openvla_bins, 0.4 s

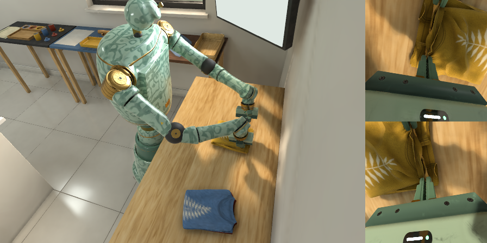R 307 123 1218, 26 49 83, 92 14 -37, 3. L 348 36 1303, 6 88 46, -93 -11 34, 3. Base. Camera 1015, -9 -70 -71

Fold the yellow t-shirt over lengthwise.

127 133 125 128 128 128 2 129 132 125 128 128 128 4 128 128 128
